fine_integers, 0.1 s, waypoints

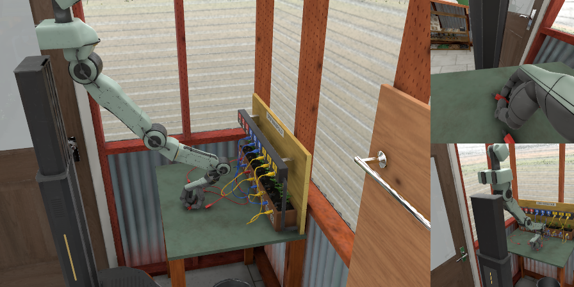R 455 -89 3, -25 -33 -91, -79 61 0, 0, tips 22 41 128, 25 67 130, 8 53 87, -13 48 78. Base. Camera 287 -1622 1121, 17 88 -45, 98 -20 -2
45471,-8934,286,12052,-24653,2666,0,2243,4101,12821,2464,6687,13035,838,5252,8748,-1336,4825,7772,0,0,0

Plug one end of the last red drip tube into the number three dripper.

45430,-8927,922,12025,-24668,2665,43,2543,6237,11573,2965,4682,11682,837,5250,8356,-1336,4825,7376,22,0,1
